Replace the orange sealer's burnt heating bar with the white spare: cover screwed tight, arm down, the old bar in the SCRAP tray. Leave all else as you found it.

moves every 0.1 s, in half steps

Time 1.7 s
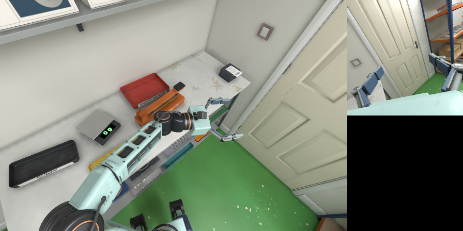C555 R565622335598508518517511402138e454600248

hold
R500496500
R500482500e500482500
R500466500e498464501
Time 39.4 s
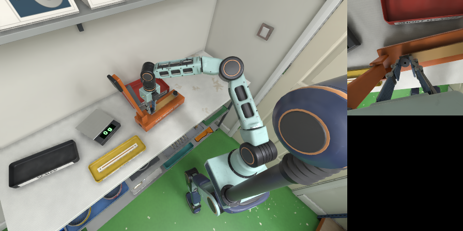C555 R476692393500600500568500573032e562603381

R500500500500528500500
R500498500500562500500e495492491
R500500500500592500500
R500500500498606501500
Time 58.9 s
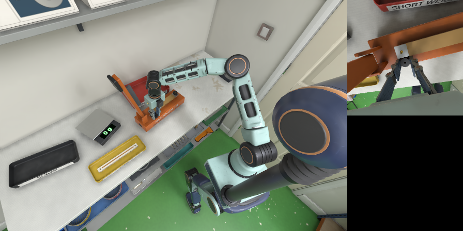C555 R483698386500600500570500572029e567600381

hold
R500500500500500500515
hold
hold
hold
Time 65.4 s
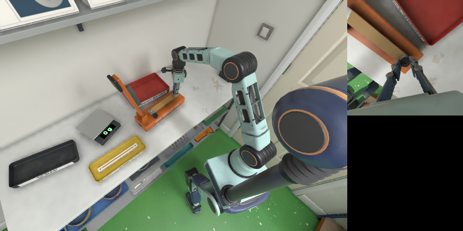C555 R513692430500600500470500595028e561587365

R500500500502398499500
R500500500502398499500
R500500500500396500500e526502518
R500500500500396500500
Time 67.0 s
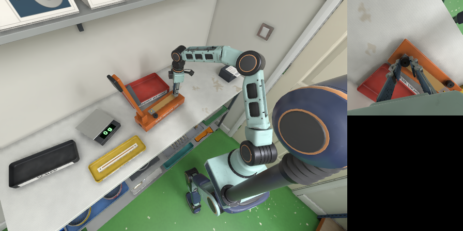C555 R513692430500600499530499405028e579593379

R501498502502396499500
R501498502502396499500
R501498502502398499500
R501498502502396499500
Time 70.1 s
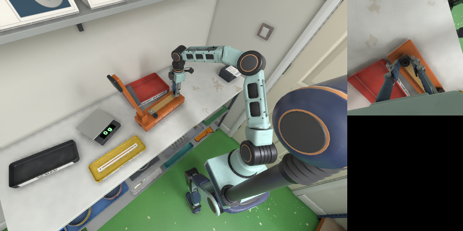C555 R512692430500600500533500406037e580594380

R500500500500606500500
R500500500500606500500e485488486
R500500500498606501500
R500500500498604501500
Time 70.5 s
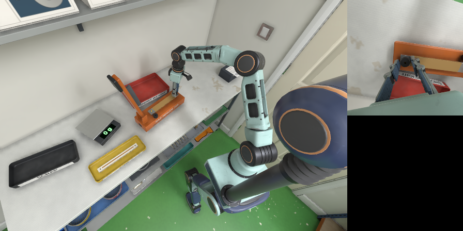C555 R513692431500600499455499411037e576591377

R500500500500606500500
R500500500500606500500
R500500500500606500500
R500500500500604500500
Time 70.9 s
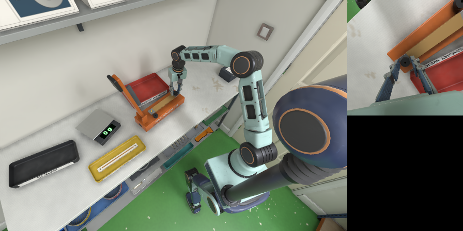C555 R512692431500600500405500470037e571589373

R499500498500602500500
R502500499500602500500
R500500500500604500500
R500500500500604500500e485498488
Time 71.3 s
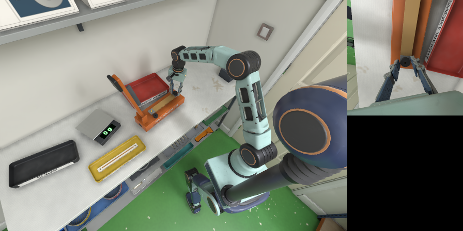C555 R513692430500600500412500547037e566587369

R500500500500604500500
R500500500500604500500
R500500500500606500500
R500500500500602500500
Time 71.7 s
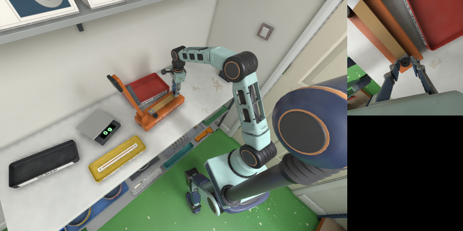C555 R513692430500600500471500596037e562587366

R500500500500604500500
R500502500500604500500
R500502500500606500500
R500500500500602500500
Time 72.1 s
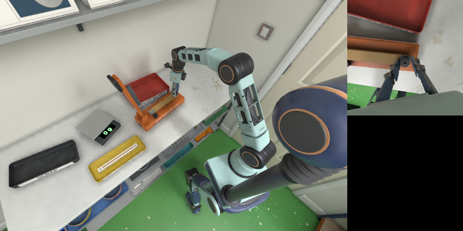C555 R513692430500600500548500588037e557587363

R500500500500598500500
R500500500500560500500
R500500500500520500500
hold
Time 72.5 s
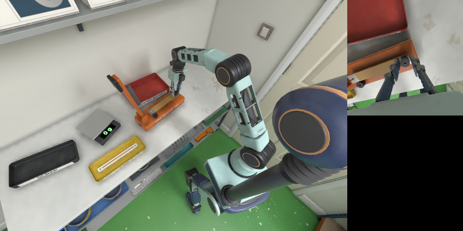C555 R512692430500600500576500565037e554587360

R500500500500500500500
hold
R502500499500498500488
R502500499500488500500
R500500500500472500500
R500500500500440500500
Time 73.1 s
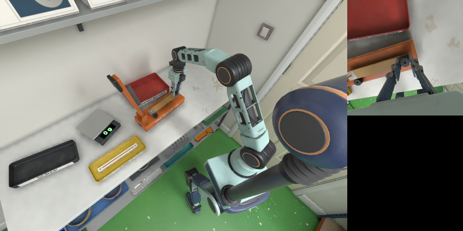C555 R513692430500600500569500572029e555587361

R500500500500412500500
R498500501500398500500
R498500501500396500500
R498500501501396502500
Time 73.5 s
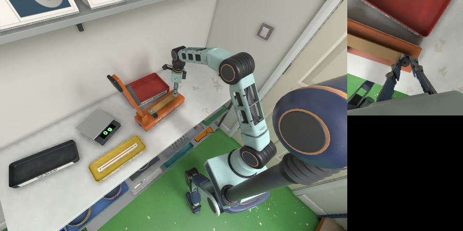C555 R513692430501600499504500600029e559587364

R500500500501396502500
R500500500500396500500
R499500498502394499500
R499500498501396502500
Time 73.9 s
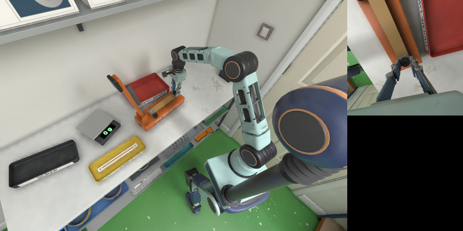C555 R513692431500600500439500579029e563587366

R499500498500396500500
R499500498500394500500e526504520
R499500498500394500500
R499500498498394501500
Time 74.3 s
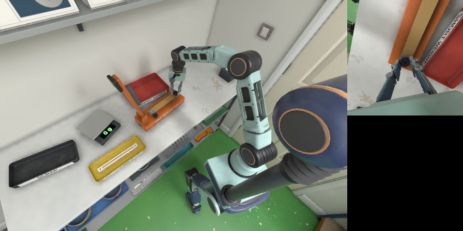C555 R513692431500600501400500503029e568588370

R499500498500394500500
R499500498500396500500
R502500499499396498500
R502500499499396498500
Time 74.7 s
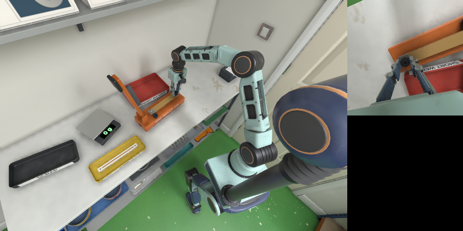C555 R512692431500600500428500431029e572589374

R502500499499394498500
R502500499500394500500e524514521
R502500499500394500500
R502500499502396499500
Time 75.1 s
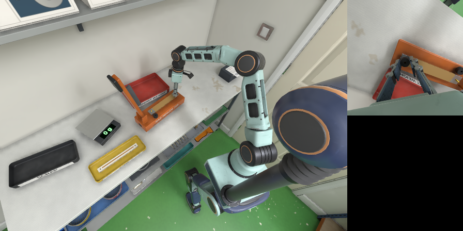C555 R512692430500600500499500400029e577592378

R502500499502396499500
R503500501500394500500
R501498502500394500500
R501498502502396499500e522520520
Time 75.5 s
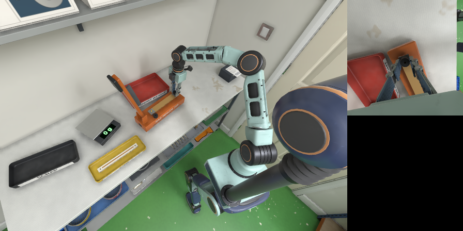C555 R512692430500600499571500430029e581595381

R501498502502396499500
R501498502502394499500
R501498502500396500500
R501498502500396500500
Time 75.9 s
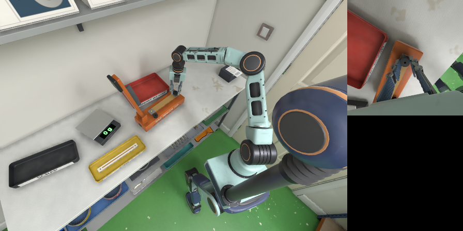C555 R513692430500600500600500501029e585599385

R501498502502404499500
R499498503502438499500
hold
hold
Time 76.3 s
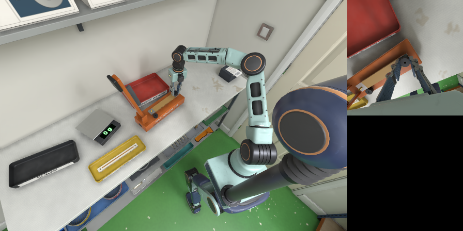C555 R513692430500600499589500546029e587601387

hold
R500500500500500500500
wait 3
R501500502500514500510
R499500503500530500508
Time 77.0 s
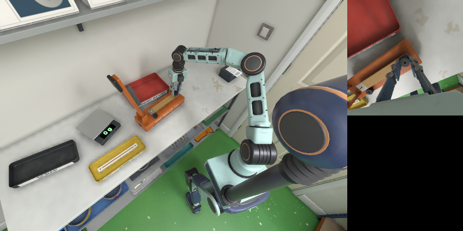C555 R513692430500600499590500543030e587601387

R499498503500560500500
R500500500500588500500
R499500498500602500500
R499500498500604500500
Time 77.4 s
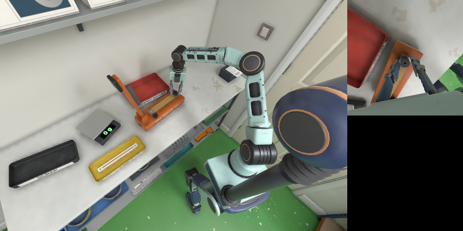C555 R513692430500600500599500485037e584598384

R500500500500604500500e486484486
R500500500501604502500
R500500500500604500500
R500498500498604501500
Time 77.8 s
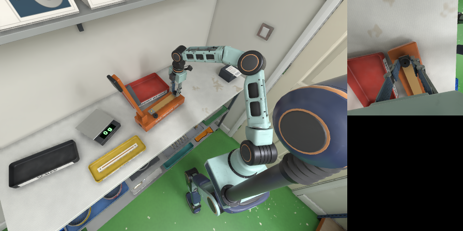C555 R513692430500600500558500419037e580594380

R500500500498604501500
R502500499500604500500
R499500498500604500500
R500500500500604500500
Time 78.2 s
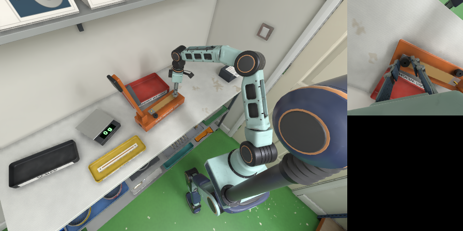C555 R513692430500600500484500401037e575591376

R501500502500604500500
R498500501500604500500e483494487
R499500498500606500500
R500500500500604500500
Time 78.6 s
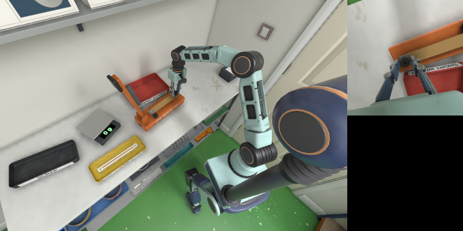C555 R513692430500600500418500443037e571589373

R500500500500604500500
R500500500498604501500
R500500500499604503500
R500500500500604500500
